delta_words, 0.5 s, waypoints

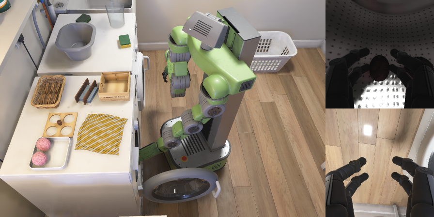R 63 1493 1444, -1 100 3, -98 0 -19, 50, tips 18 -33 146, 18 33 147, -18 33 147, -18 -33 146. L -350 1642 717, -70 72 -2, -3 0 100, 40, tips 18 28 146, 18 -28 147, -18 -28 146, -18 28 146. Base. Camera 1914, 0 79 61, 100 0 0

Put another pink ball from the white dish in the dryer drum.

R right 0 open 1t500500500i500500500m500500500r500499501 L left 1 up 1 away 1 tipaway 0 open 1t500500500i500500500m500509499r500492498 B500500500
